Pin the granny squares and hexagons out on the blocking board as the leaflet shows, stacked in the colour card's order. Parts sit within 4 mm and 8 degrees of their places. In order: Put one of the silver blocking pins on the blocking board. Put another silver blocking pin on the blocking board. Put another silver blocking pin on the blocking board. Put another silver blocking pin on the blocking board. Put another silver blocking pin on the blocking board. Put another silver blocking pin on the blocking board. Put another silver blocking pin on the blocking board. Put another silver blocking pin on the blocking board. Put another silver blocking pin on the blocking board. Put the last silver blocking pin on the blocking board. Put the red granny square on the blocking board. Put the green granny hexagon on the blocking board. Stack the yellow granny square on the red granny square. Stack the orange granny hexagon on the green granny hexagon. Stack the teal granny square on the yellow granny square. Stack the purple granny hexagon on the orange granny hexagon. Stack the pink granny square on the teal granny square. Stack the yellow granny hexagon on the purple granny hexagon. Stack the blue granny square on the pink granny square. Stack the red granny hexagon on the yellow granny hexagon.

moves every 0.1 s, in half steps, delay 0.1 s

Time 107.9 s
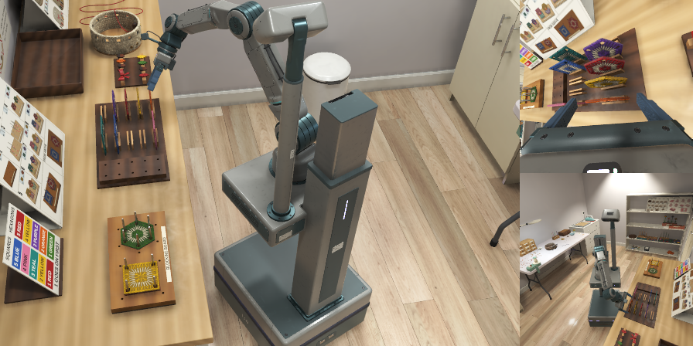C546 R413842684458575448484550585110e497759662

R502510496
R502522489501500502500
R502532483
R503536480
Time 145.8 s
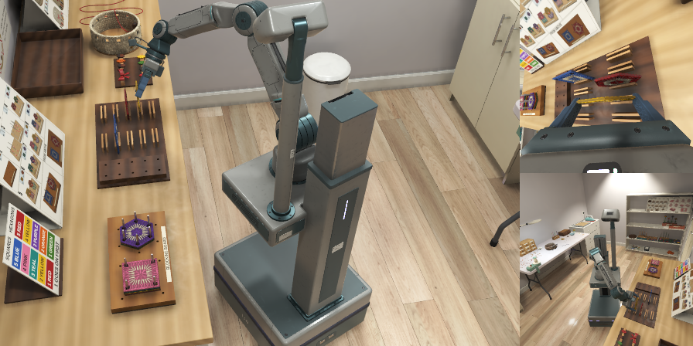C546 R404840673458575448485550585095e500761670

R512486380488518464500
R512502370485522456500
R515504368483524455500
R515502368484524452500
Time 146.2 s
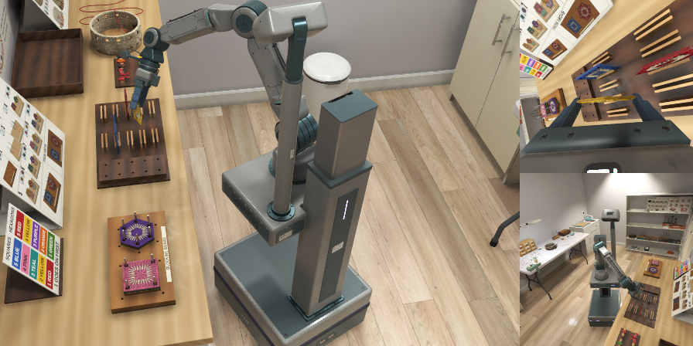C546 R406837647472579446511558580095e500754656

R515502368484524452500
R514504366484524452500
R515502368482526453500
R514502369482526453500
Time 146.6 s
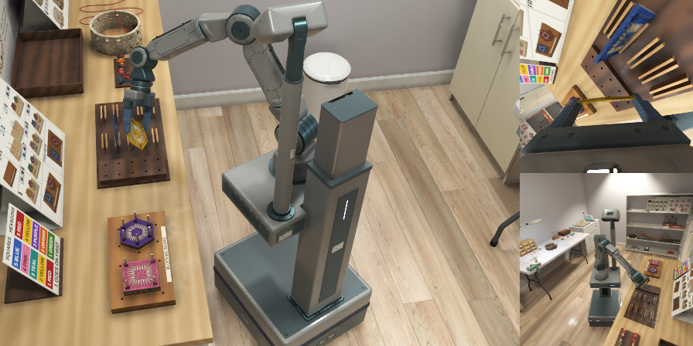C546 R410837617490579440546557568095e495752645

R515502368482526453500
R514502366484526452500
R514502366484526452500
R515502368482524453500
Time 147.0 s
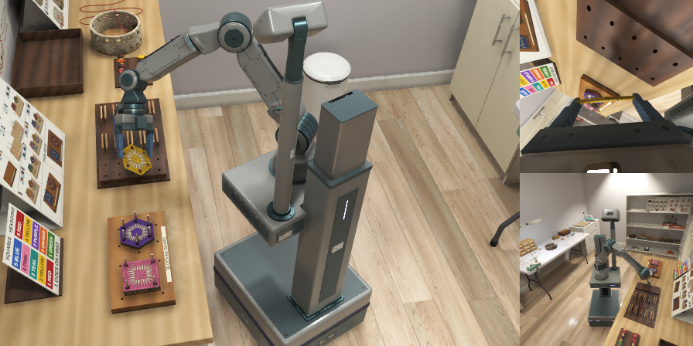C546 R413838588505572431576542549095e488754638

R515504368482526453500
R515502368482526453500
R517502367483524455500
R515502371485522461500
